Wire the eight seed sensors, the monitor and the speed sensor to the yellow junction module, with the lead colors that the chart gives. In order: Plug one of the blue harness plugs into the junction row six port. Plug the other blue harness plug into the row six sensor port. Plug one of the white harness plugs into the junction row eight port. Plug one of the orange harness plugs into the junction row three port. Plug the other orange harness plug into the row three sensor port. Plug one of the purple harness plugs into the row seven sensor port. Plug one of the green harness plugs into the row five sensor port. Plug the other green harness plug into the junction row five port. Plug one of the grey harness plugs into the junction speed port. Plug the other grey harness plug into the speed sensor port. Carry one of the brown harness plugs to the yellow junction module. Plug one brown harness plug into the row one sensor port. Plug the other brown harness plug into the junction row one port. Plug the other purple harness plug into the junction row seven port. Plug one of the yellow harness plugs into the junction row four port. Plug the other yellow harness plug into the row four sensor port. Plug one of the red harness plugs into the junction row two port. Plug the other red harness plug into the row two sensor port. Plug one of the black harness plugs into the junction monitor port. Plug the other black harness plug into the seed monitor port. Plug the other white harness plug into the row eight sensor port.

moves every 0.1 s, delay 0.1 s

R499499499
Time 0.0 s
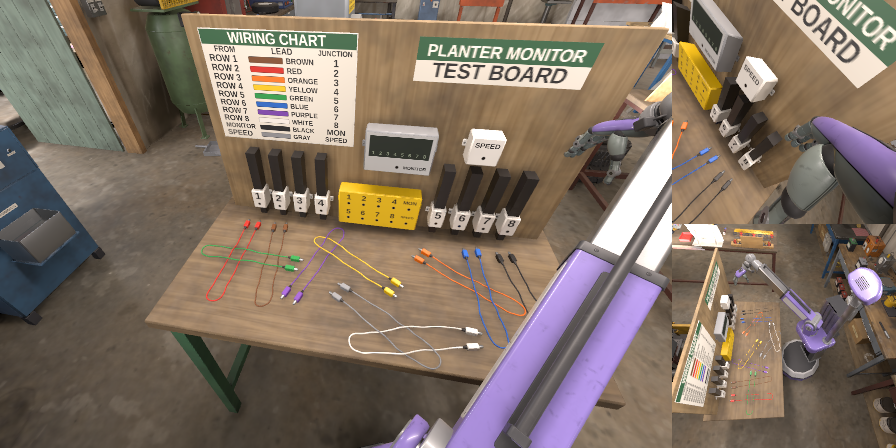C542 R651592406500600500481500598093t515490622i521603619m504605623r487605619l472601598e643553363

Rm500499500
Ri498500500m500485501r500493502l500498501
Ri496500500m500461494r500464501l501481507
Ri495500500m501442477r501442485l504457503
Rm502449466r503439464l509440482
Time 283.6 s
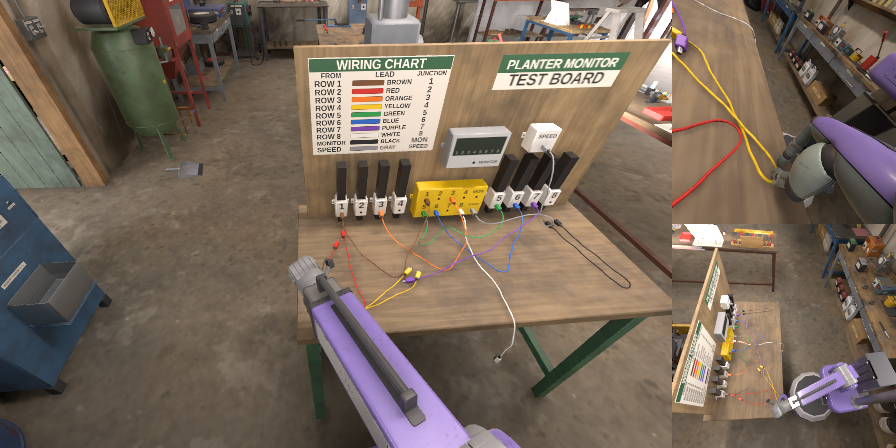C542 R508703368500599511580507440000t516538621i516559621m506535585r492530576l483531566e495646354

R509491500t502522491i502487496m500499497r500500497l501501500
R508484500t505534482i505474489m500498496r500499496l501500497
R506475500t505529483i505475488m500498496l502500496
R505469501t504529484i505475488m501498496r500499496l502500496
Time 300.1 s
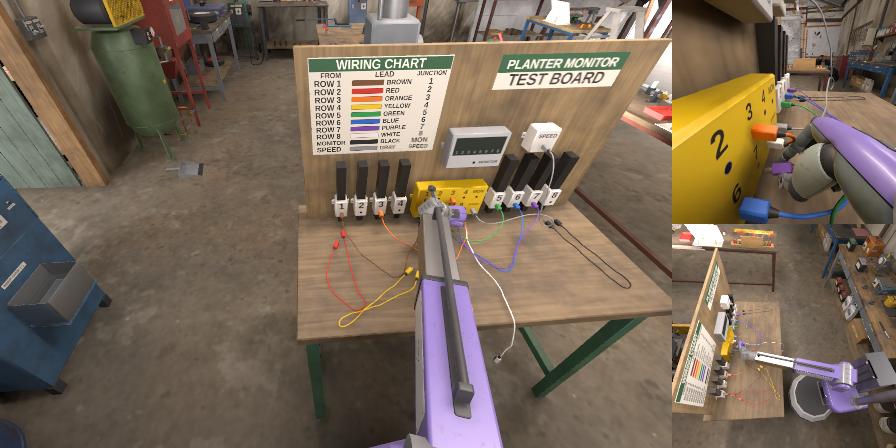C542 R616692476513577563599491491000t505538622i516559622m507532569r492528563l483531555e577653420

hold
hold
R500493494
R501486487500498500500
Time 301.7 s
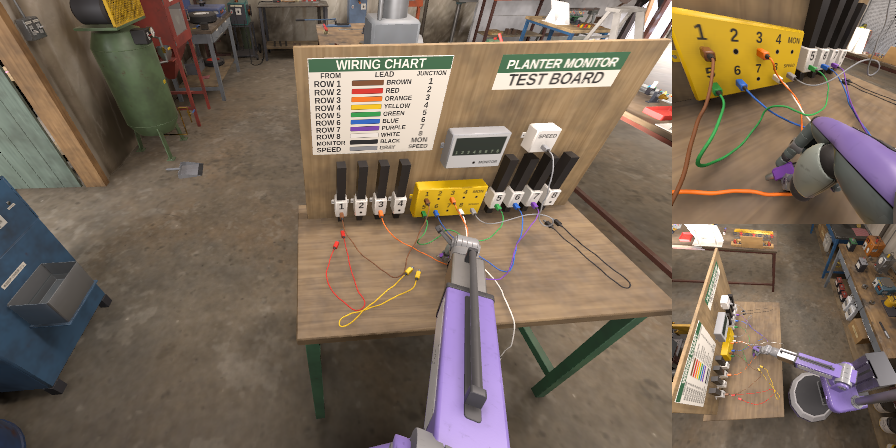C542 R601701435470590532581506558000t499540620i518553620m507533570r492529563l483531556e586650377

Rt521541478i506469482
Ri506468482
R500499500500500500500
hold
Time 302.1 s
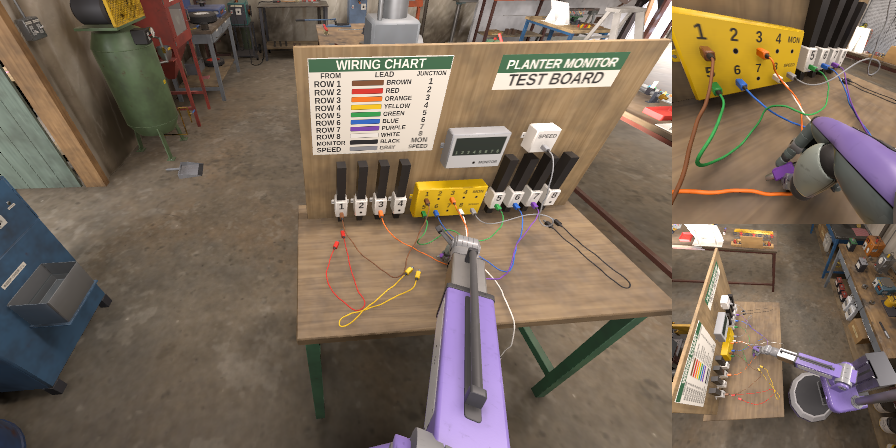C542 R601701435470590532581507558000t499540621i518554620m507533570r492529564l483531556e586650377

R500500500
Rt522541478i506469481m501500500
Rt523541479
hold
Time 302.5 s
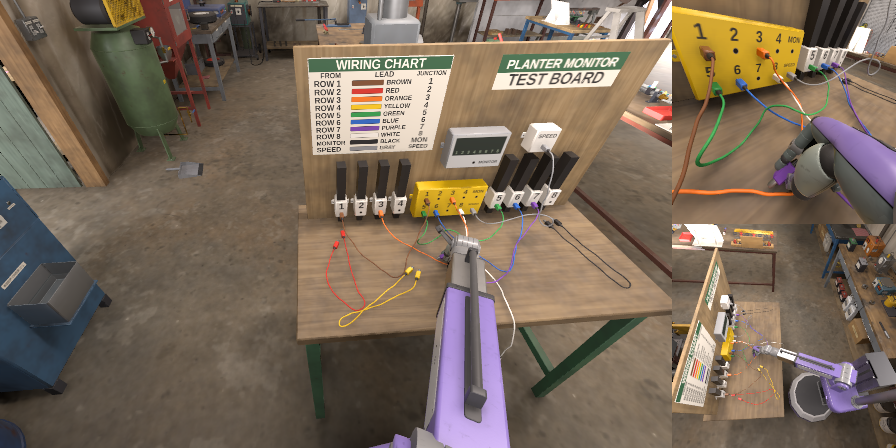C542 R601701435470590532581507558000t495543618i519547618m506533570r492529563l483531556e586650377

Rt524539481l500500501
Rt521529488i502489493m500500502r500500502l500500502
Rt520507500i498510504m500499507r499501506l500501509
Rt520485504i496527507m500502513r499502512l500501512
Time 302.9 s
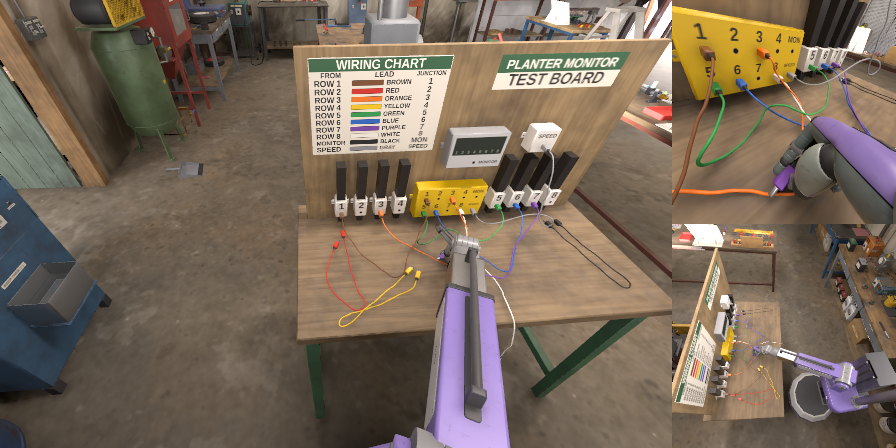C542 R600701435470590532581507558000t493544617i519541616m506534571r492528565l483531557e586650377

Rt520480504i495530507m500501511l500501508
Rt521481503i496529505m500501509r500502507
Rt510489500i498512501m500501503l500501502
Rt503497500i500501500m500501503r500501502l500501505
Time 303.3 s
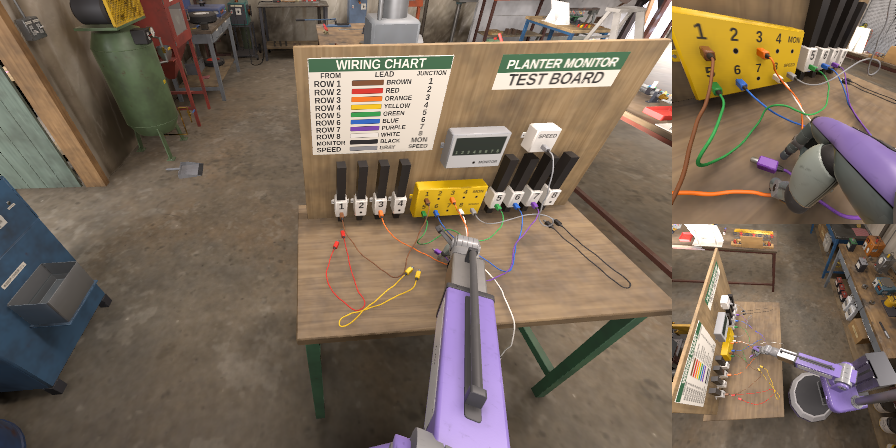C542 R600701435470590532581507558015t514524622i515573623m506535582r492531576l482531566e586650377

Rt500501501i501496500m500501503l500501504
Rt498502501m500501503
Ri500498500m500501503
hold
hold
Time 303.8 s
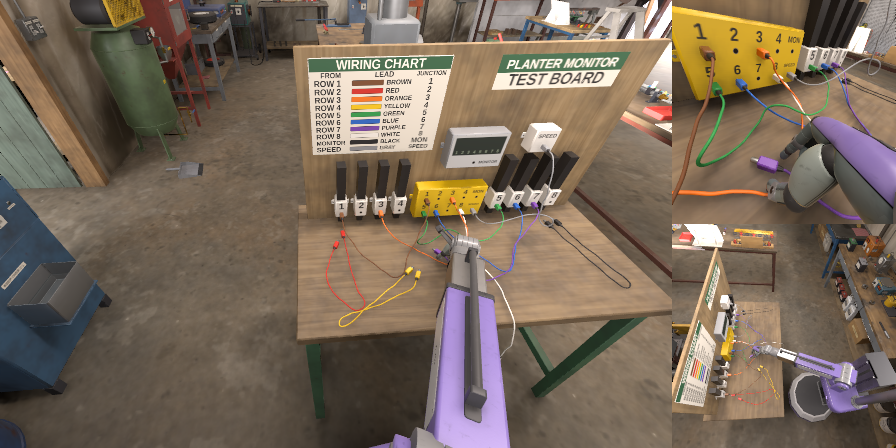C542 R600701435470590532581507558015t515524622i515571623m506536586r491532578l482532570e586650377

hold
R500498499
R500491498
R500482496
R502478492
R504478488
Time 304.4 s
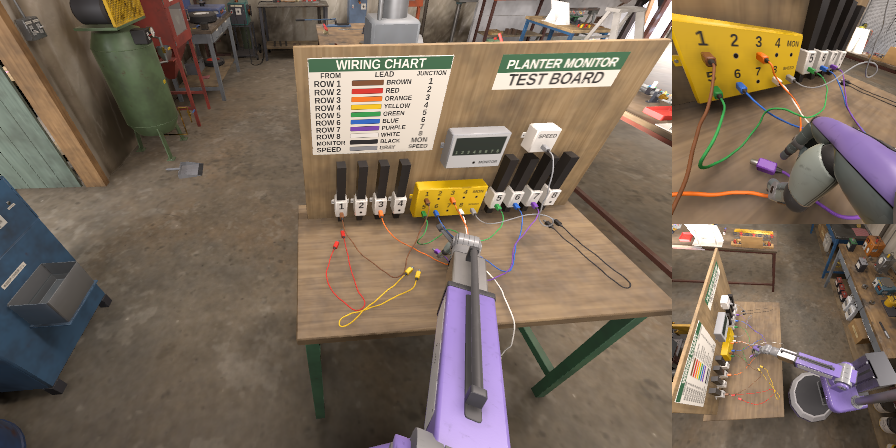C542 R601698434470590532581507558015t515524622i515571623m506536587r491532578l482532570e586647376

R505477485
R505479484
R504486489
hold
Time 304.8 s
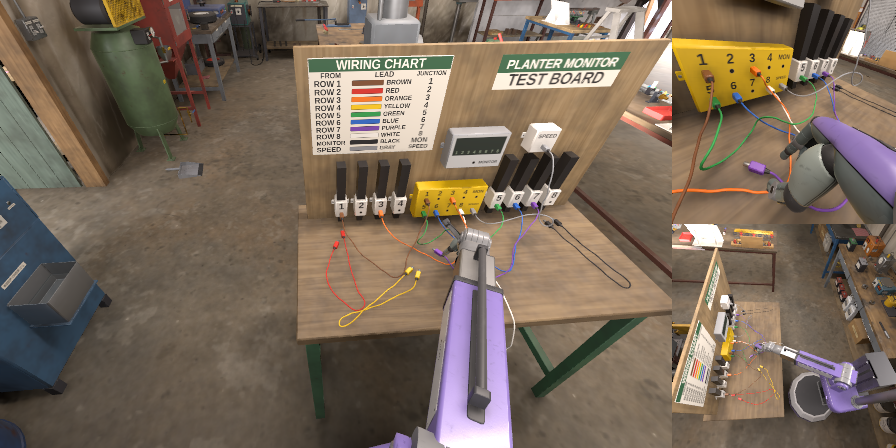C542 R602689429470590532581507558015t515524622i515571623m506536587r491532578l482532570e587640371

hold
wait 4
R500500500
hold
hold
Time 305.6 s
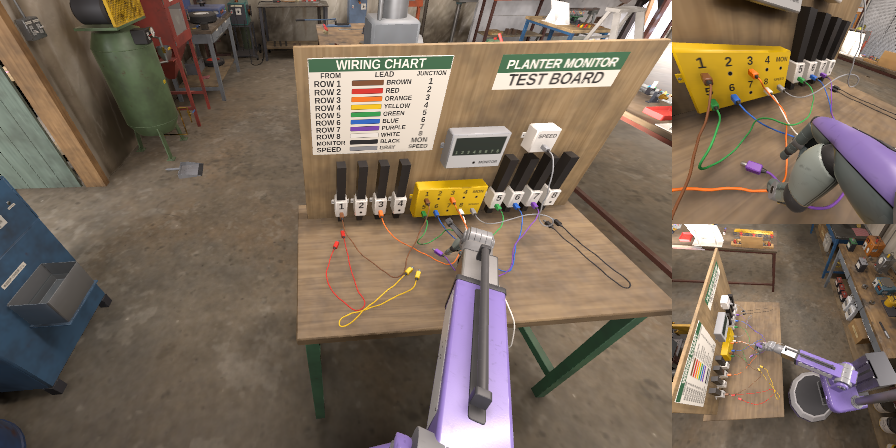C542 R603688428470590532581507558015t515524622i515571623m506536587r491532578l482532570e587639370

hold
R497507506503498501500
R494515512506497502500
R493520516508496503500
R493520515509496503500
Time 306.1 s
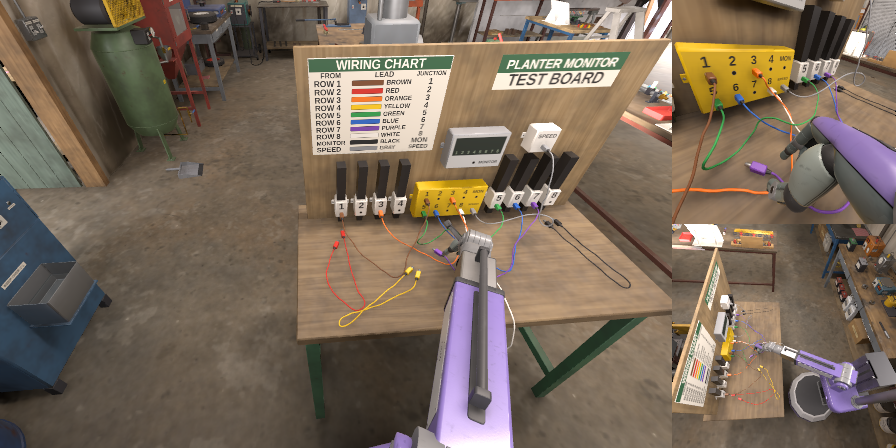C542 R601692432467587536579505561015t515524622i515571623m506536587r491532578l482532570e588645372

R494521512507497502500
R495521509505498502500
R497517505
R498511502t500502500i500495500
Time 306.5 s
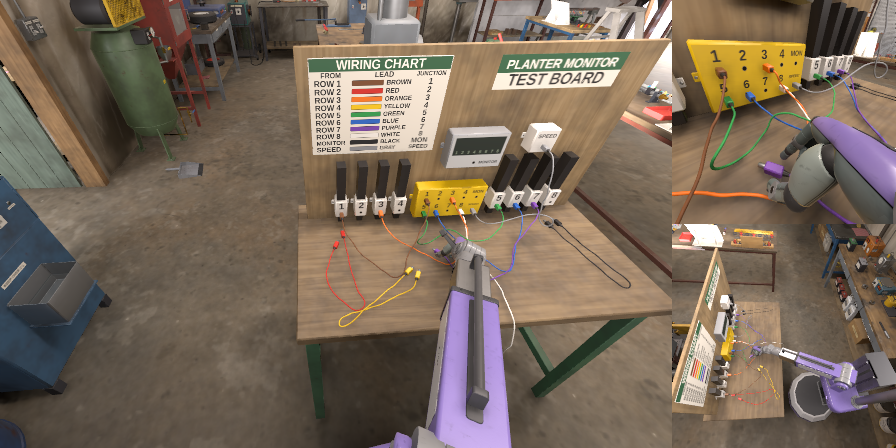C542 R599700437463583541576502564015t515524622i515571623m506536587r491532578l482532570e588653373

R499506500t500506499i501492499
hold
hold
Rt499504500i499500500
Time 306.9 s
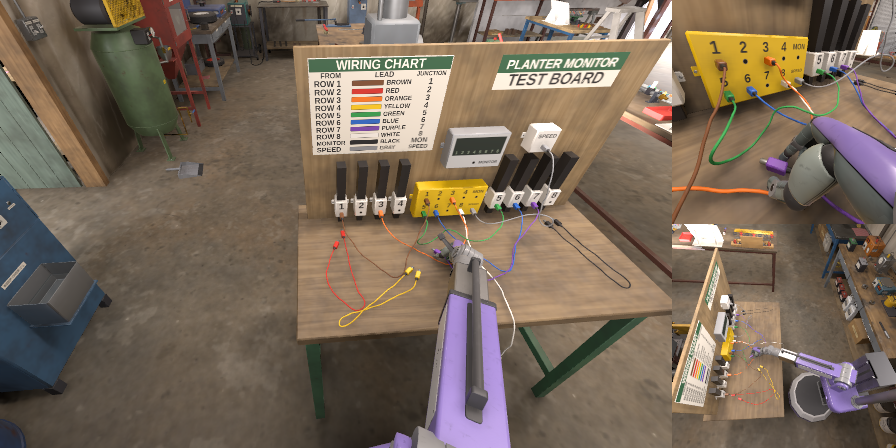C542 R598703437462583542576502565008t516528622i516564622m506536587r491532578l482532570e588656374

R500500500i500501500
Rt499504500
Rt499505500i500499500
Rt499505500i500501500
Rt499505500
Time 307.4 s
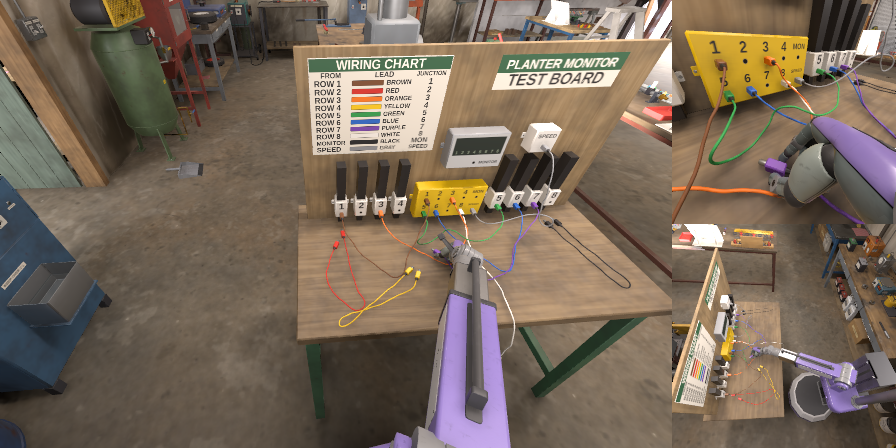C542 R598703437462583542576502565003t516532622i516564622m506536587r491532578l482532570e588656374

Rt498505500i500499500
Ri499501500
Rt498505499
Rt498500499i500498500
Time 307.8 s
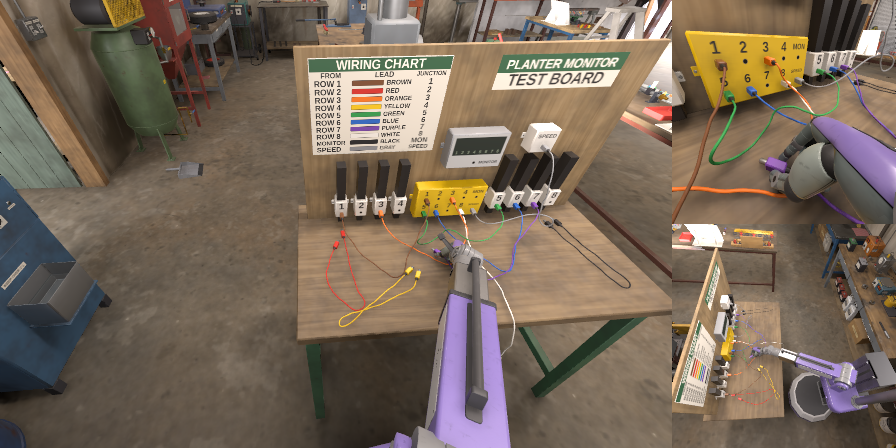C542 R598703437462583542576502565000t517536623i515564623m506536587r491532578l482532570e588656374

Ri500498500
Rt499507497i501496499m500500499
Rt501521491i503483495m500499496r500499496l501499498
R500499499t503533483i505470489m500498496l501499496
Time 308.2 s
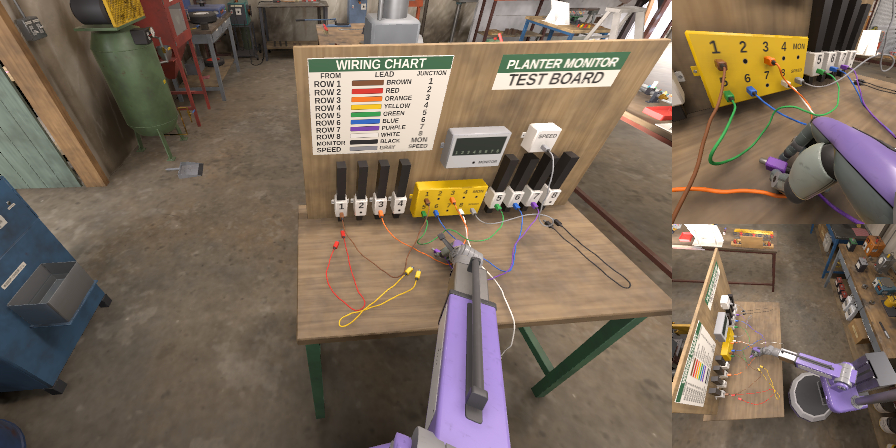C542 R598703437462583542576502565000t517536622i516564622m506536587r491532578l482532570e588656374

Rt502526487i504474491m500498496r500499496
Rt501516493i502483495m500498496r500499496l502499496
Rt501513495i500485496m500498496r500499496l502500496
Rt503513495m500498496r500499496l501500496
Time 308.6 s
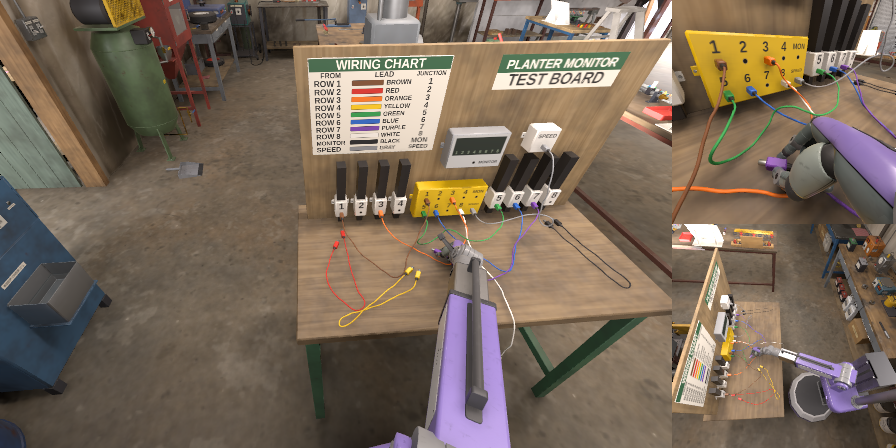C542 R598703437462583542576502565000t515540621i518564623m506535582r492530574l483531565e588656374

Rm500499496r500499496l501499496
Rm501499496r500499496l500499496
Rm501499496r500499496l500500497
R500499500m500499496r500499496
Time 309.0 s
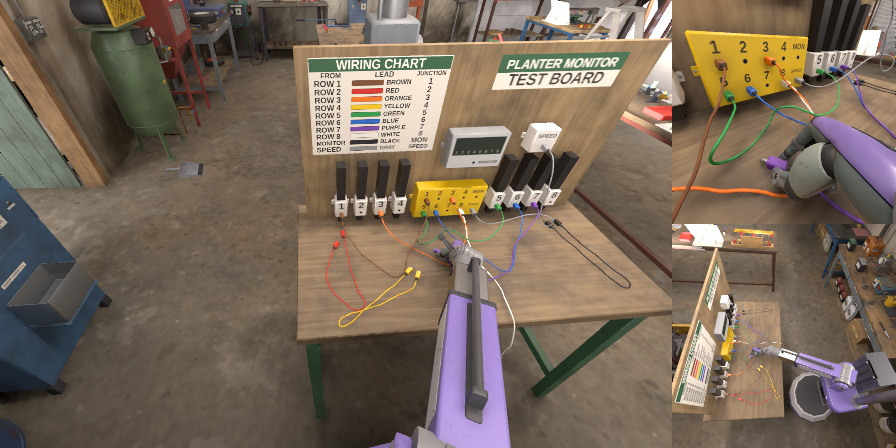C542 R598703437462583542576502565000t517539621i516564622m507533578r492529569l484530559e588656374

R500494500m500499496r500500496l500501499
R500486500m500499496r500500496l500501499
R501470503501507499500
R503456508502516499500m500500497r500500497
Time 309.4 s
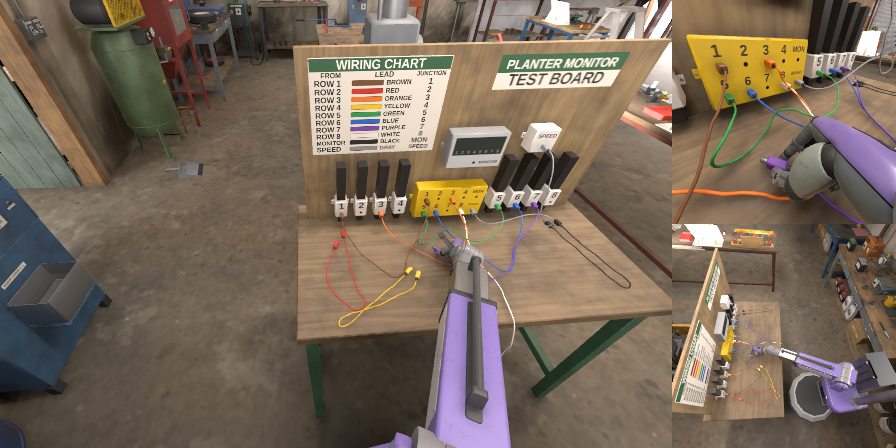C542 R598699437463583542577502564000t517539621i516564622m507532573r492529566l483531557e587651374

R504452516502524499500t502517492i503482495
R506456525502529498500t503521490i504478493m500501498
R511470535503530497500t503524488i505474491
R517484544504529496500t503527486i505470489
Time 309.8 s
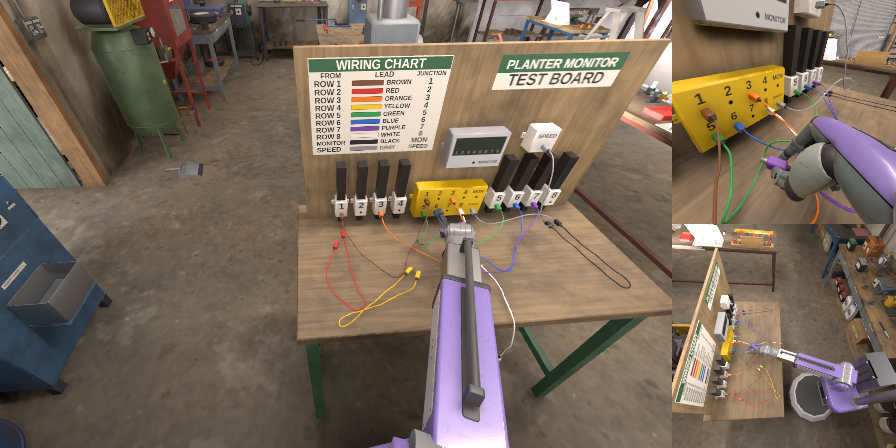C542 R601683444478582553592500539000t517539621i516564622m507532571r492529565l483531556e579640380

R524502545504524495500t504530483i507468487
R529516540504519495500t504531481i507466485
R525527537503513495500
R517532536502508496500t504531482
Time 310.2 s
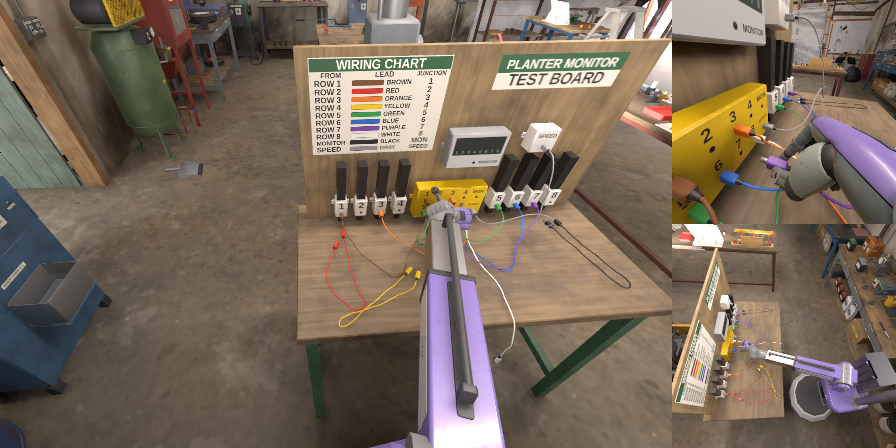C542 R611682461502580560600493505000t517540621i516563622m507533570r492529565l483531556e576642403

R508525529502504498500
R503512518501502499500
R500503508t503529483i506468486r500500498
Rt502522489i504476492m500499499l501500500
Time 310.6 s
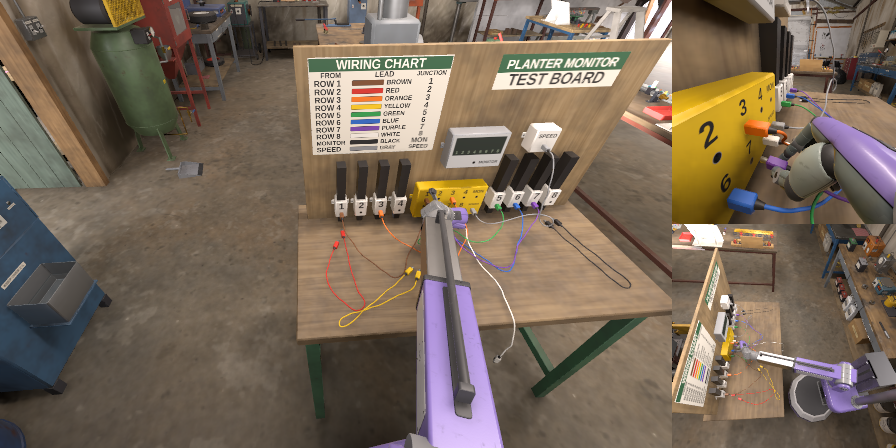C542 R616692473510578561599490497000t517540621i516563622m507533570r492529565l483531556e578653416

Rt501514494i502485496r500500497l501500499
Rt501513495r500500498
Rl500500501
R499498500499500500500
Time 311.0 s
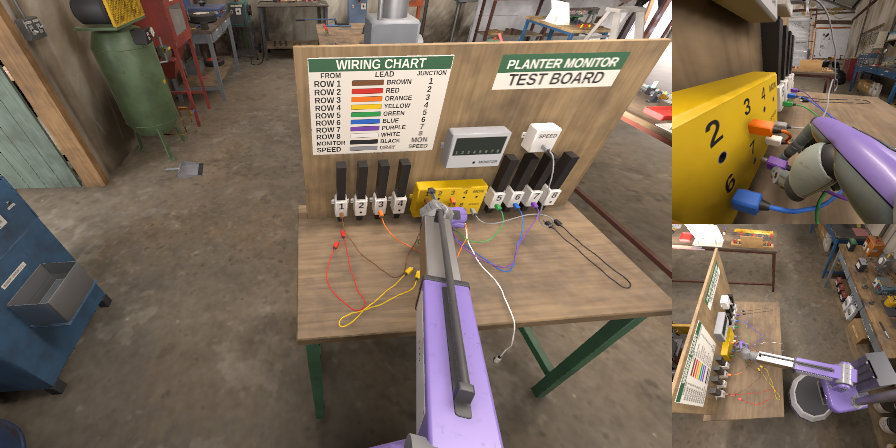C542 R615692474510578561599489497000t517539621i515564622m507532569r492528563l483531555e577653417

R497496500497499501500
R496496501
R498498503
R499499504
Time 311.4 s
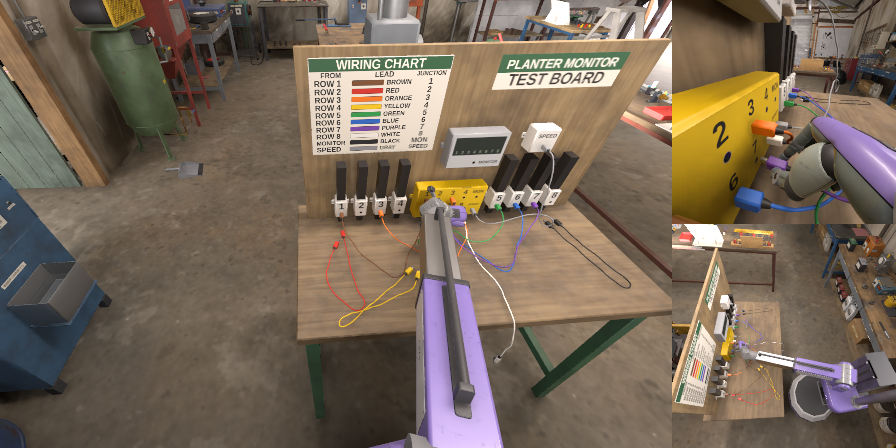C542 R614691475509580559600490498000t517539622i516564622m507532569r492528563l483531556e577651419

R500499504t500516493i502485496
R499499504
R499499505
R500499504t502518492i503482495
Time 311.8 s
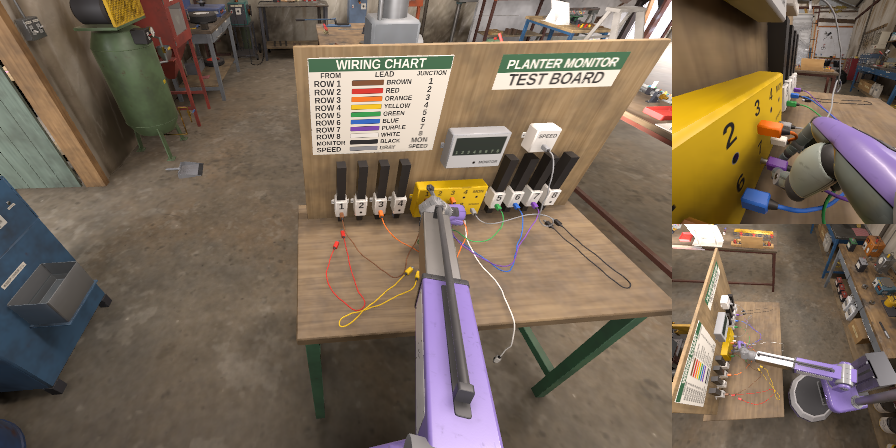C542 R614692477509580559600490498000t515539621i515564622m507532569r492528563l483531556e577651420

Rt503522489i504477493
Rt504525487i504473491
Rt505528485i505470489
Rt505529483i503466486
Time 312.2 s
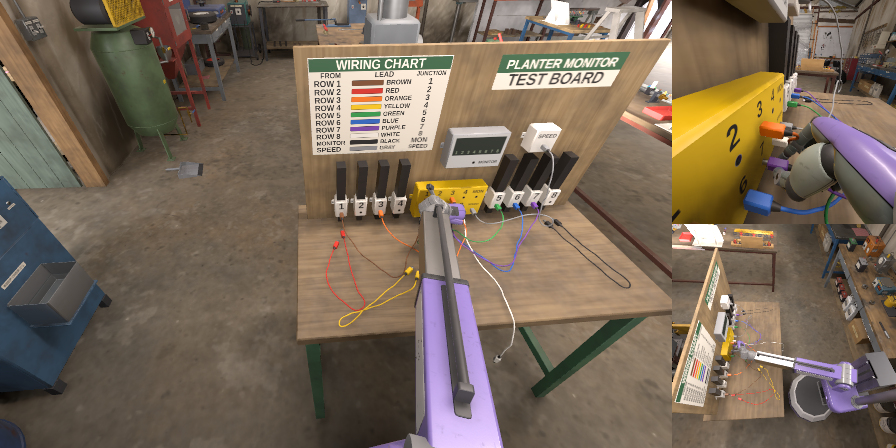C542 R614691477509580559600490498000t514542620i522565623m507532569r492528563l483531556e577651421

Rt506529482i499464485
Rt507530482i503463485
hold
Rt508532481i506462484
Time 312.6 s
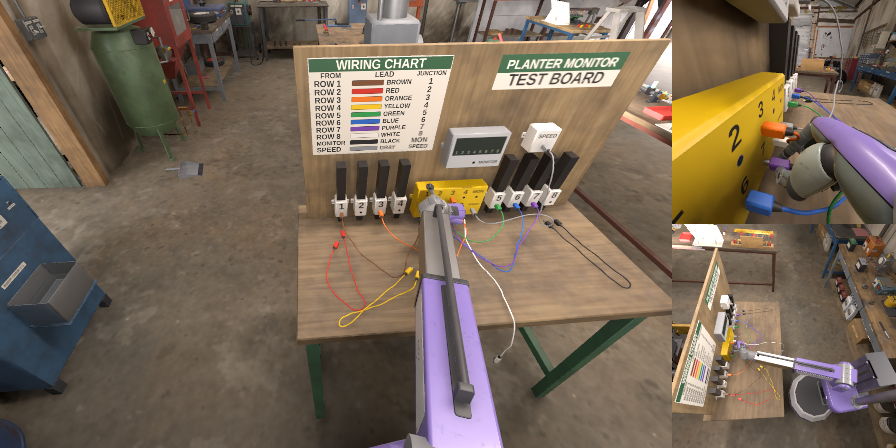C542 R614691478509580559600490498000t512542620i516565623m507532569r492528563l483531556e577651421

hold
R498500501499502500500
R497500501499506500500
R497501501500507500500
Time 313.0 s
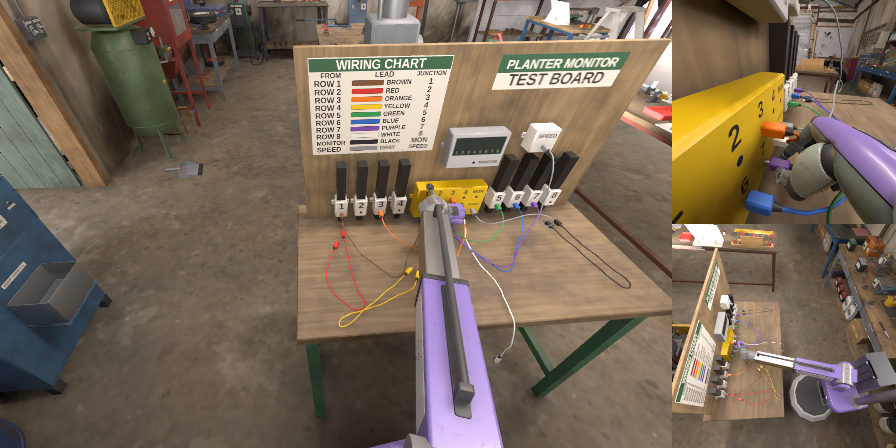C542 R614691478510580559599490497000t512542620i516565623m507532569r492528563l483531556e577651422

R497501503500505500500
R498501504500504501500
R498500505499504502500
R499500506499503503500
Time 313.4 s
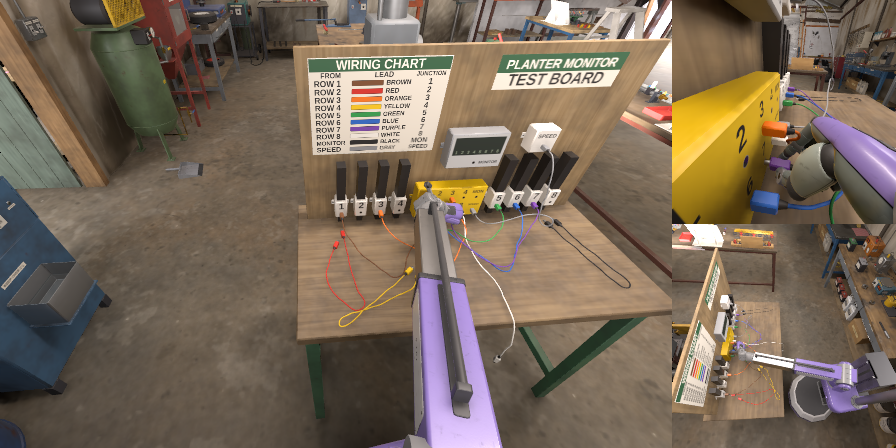C542 R614692478514580558599491489000t511542620i516565623m507532569r492528563l483531556e574651425

R499501507499503505500
R499501508500503507500
R499500508500502508500
R500500508500501509500
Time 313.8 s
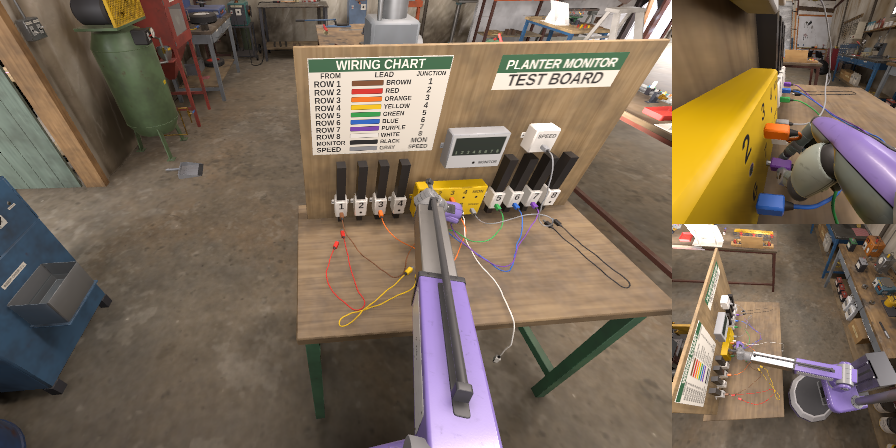C542 R614691480512581557599498483000t510543620i516565623m507532569r492528563l483531556e575649429

R500501509500500509500
R499501508499499507500
R498501507499499504500
hold
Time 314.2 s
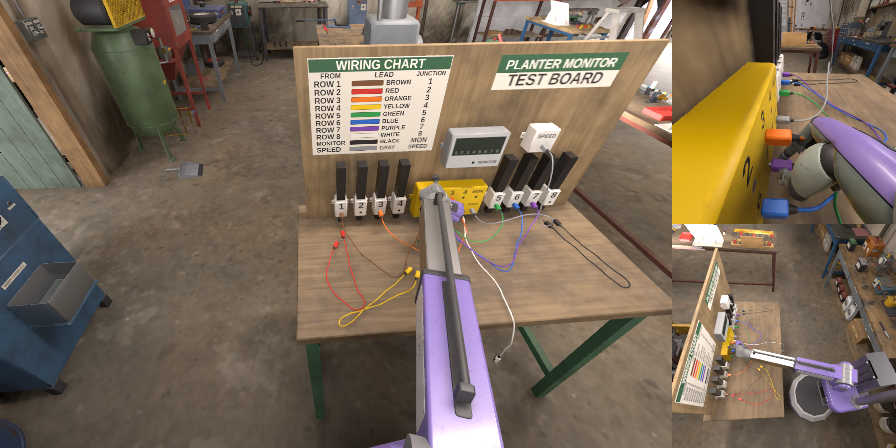C542 R614691481503582557598509481000t508543620i516565623m507532569r492528563l483531556e579646430

hold
R496502507500499496500
R495503508500499491500
R494503509500500488500
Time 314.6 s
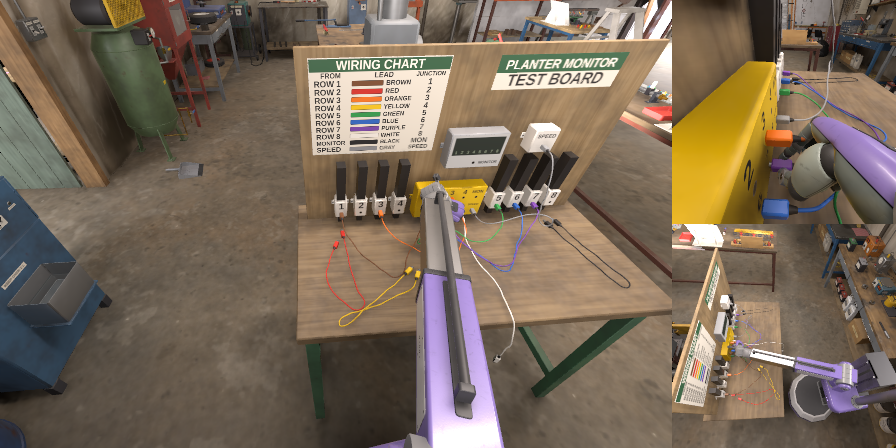C542 R614691481506582557598506481000t509543620i516565623m507532569r492528563l483531556e577647431

R495503508500501489500
R496503507500500493500
hold
R497503507499499499500
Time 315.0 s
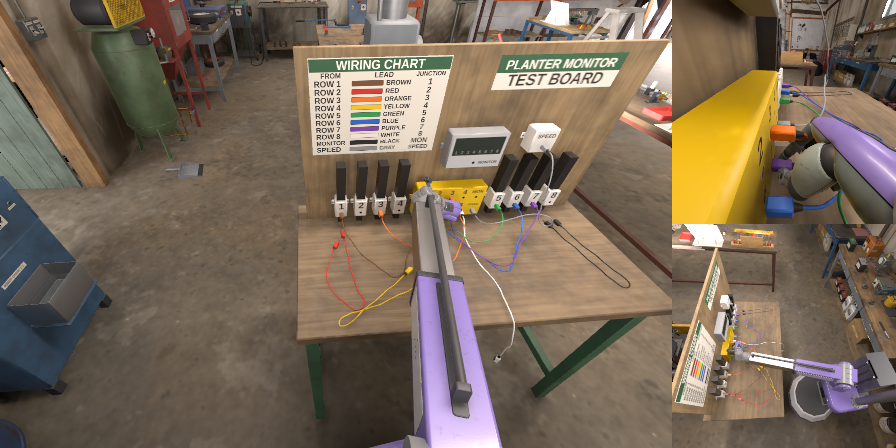C542 R614691482517581557598494480000t508543620i516565623m507532569r492528563l483531556e573650432

hold
hold
R498501503t511530482m500500501r499500500
R499500500t510520489i505471490m500500503r499500503l501499504
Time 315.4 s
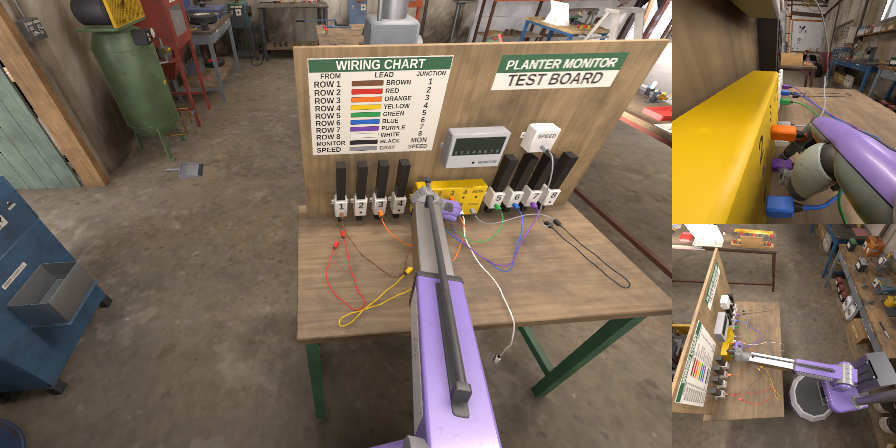C542 R614691482517581557598494480000t508543620i516565623m507532569r492528563l483531556e573651432

R499500500t507499499i501490498m500502511r499501510l500500510
Rt506483502i500504500m500503511r500501508l500501512
Rt506481502i500506500m500502508r500501505l500501507
R498499500t504482502i499507500m500501503r500501503
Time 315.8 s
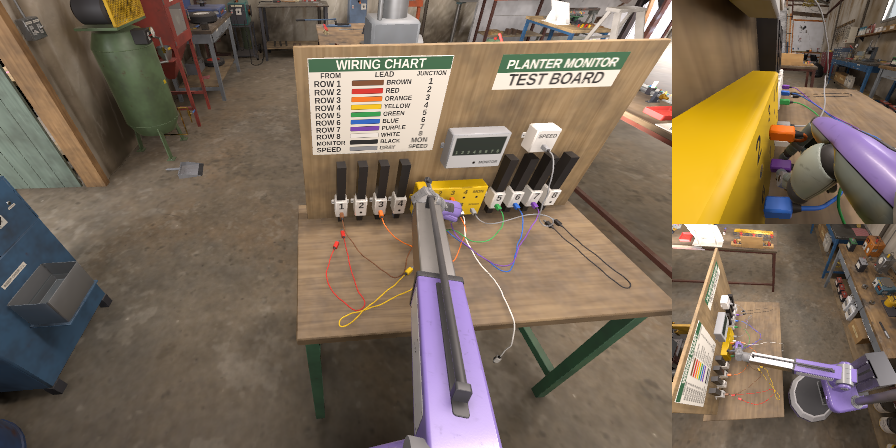C542 R614691481517581557598494480000t512538620i516566623m507534578r492529572l483531564e573650430

R500491494t501492500m499501503r500501503l500501502
R499482486t500494501i499503500
R494473471m500501503r499501503l500501502
R488470458500501500500t499501500i500500501m500501503l500501502
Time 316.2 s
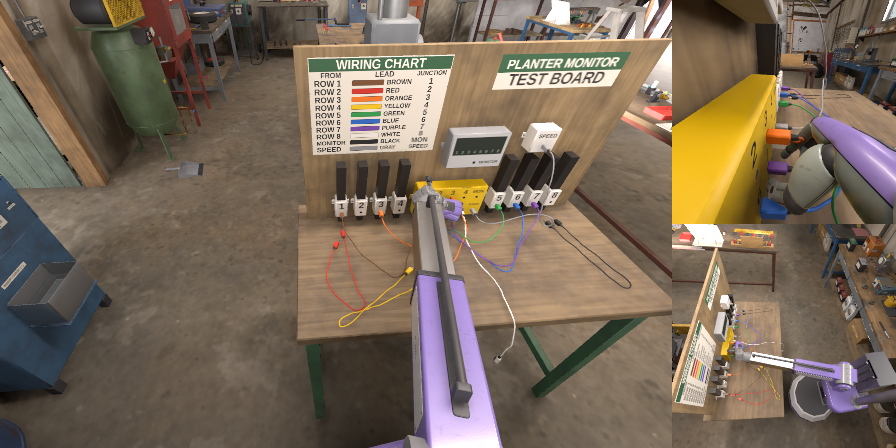C542 R613687477517581556598493480017t515523622i515573623m506536583r492530576l482532568e572645424

R481472450500502500500i501498500
R477477449500503501500t500503500i501500500m500500503l500500502
R475481449t500505500i500497500m500500502l500500502
R475482448500502501500t500508500i500495500
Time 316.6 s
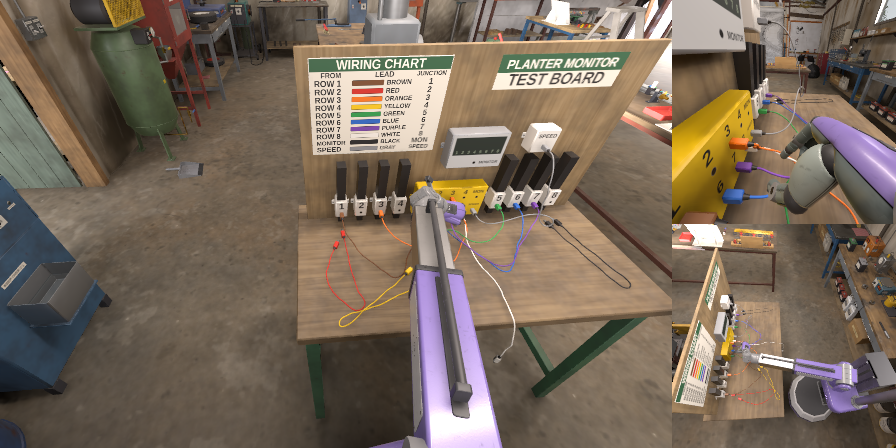C542 R605676457518581556597494478015t515525622i516572623m506536586r491531578l482533570e564636405

R475481448500503501500t500510500i500491499
R476481448t500509500
R475482448499503501500t500503500
R474483449500503500500t500503500i500497500
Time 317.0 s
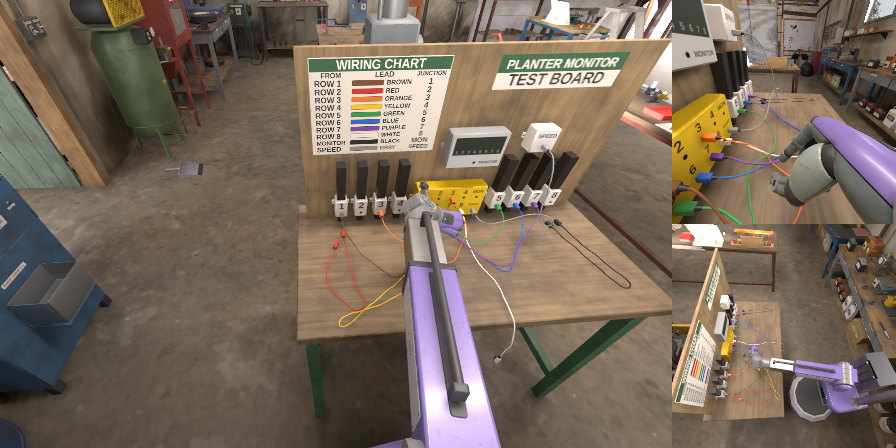C542 R596669439518581556597495475001t515534622i515564622m506536587r491531579l482532570e556630389

R471491451504505499500t500498500i500499500
R466502453508506498500t501508497i501496499m500499499r500500498l501500499
R462515458509507499500t500501500i500503500m500500501r500500499l500500501
R460525464507507501500i500501500m500500501
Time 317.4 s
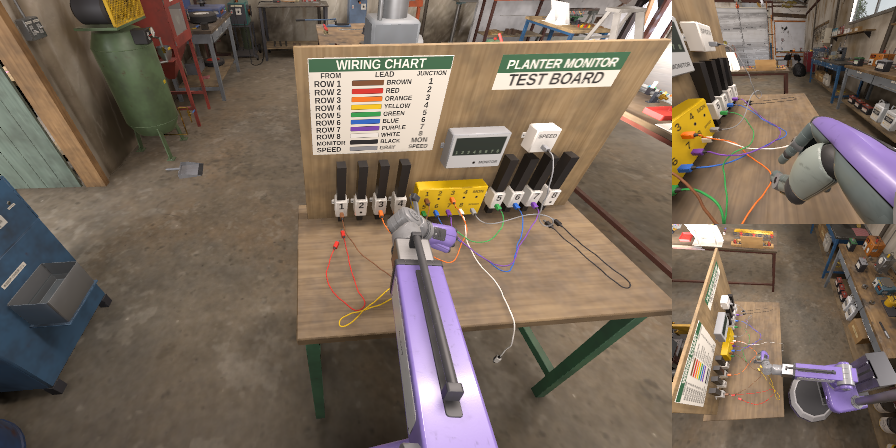C542 R582666416524576561595496468000t515538621i516560622m506536586r491531578l482532570e540631365

R463534469504507502500
R467540474502505503500i500496500
R478548482500503503500t501509497i500497500m500500499r500500499l501500500
R488552490499502502500t503523490i503484495m500498496r501499496l501499497
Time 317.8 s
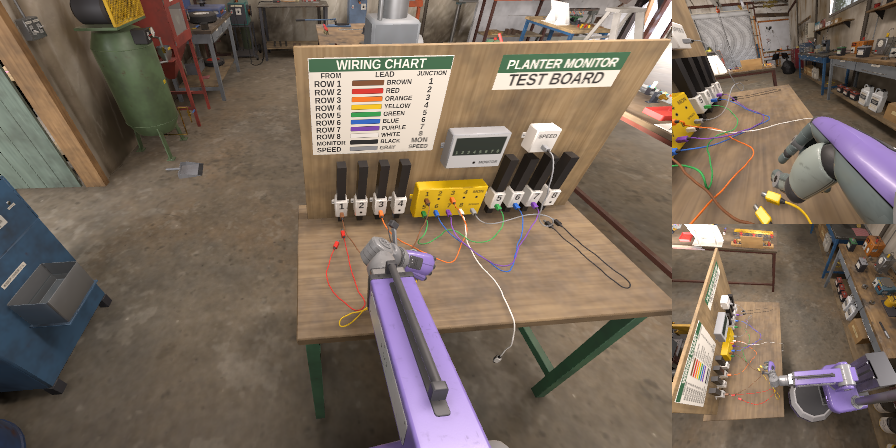C542 R567681404527572563592500460000t515537622i516561622m506536587r491531578l481532570e529644357

R496541496t500499500i500501500m500500499r500500499l501500501
R499525498t499494502i500501500
R500511499t498493503i499503501m500500501r500500501l500501502
hold
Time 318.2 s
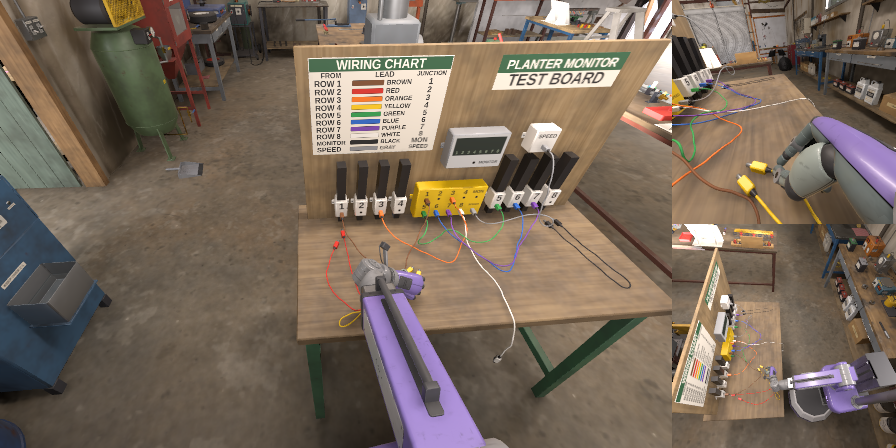C542 R565695403528573563591500459000t516540621i517558621m506536586r491531578l482532570e528653357

R500499499500500501500
R501499499
R502500501
R508501508500499500500
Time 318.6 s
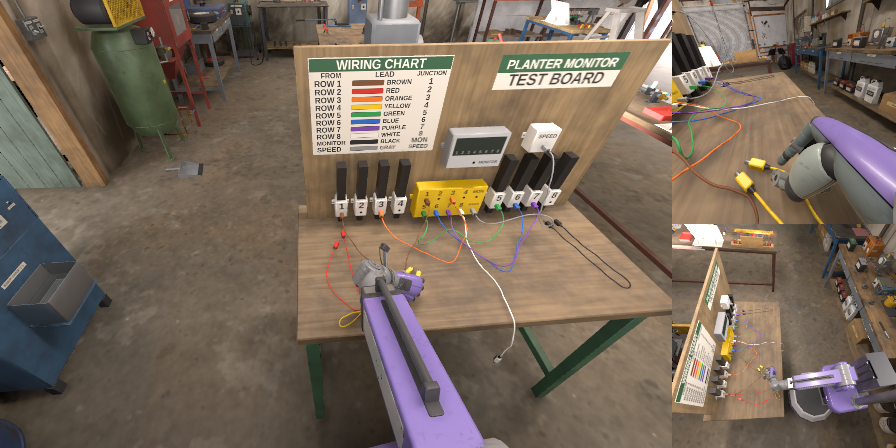C542 R565696403527573562591501459000t515537622i516559622m506536587r491531578l482532570e528653357

R515502516500498500500
R518503520500498500500
R518503519500498500500t500499500i500501500
R511503512t500495500i499504501
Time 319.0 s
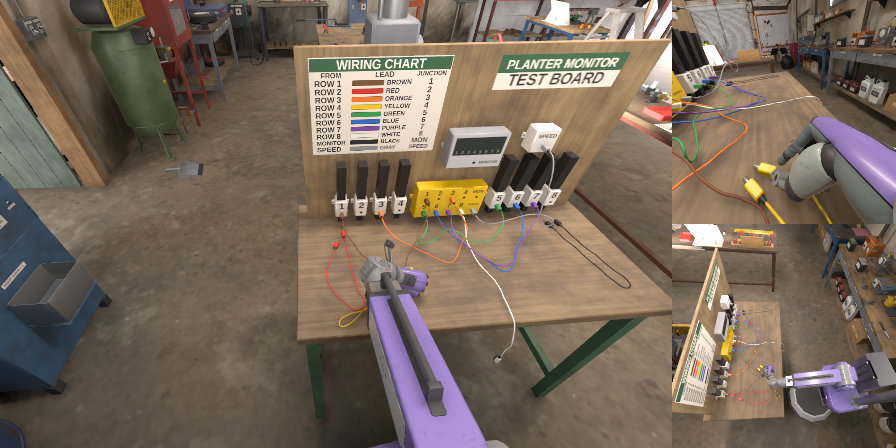C542 R570697408526573563592501461000t515537622i516559622m506536587r491531578l482532570e532654361

R505503504t500492500i499507501
R500503500t500492500i499507501
R500502500
R500502500
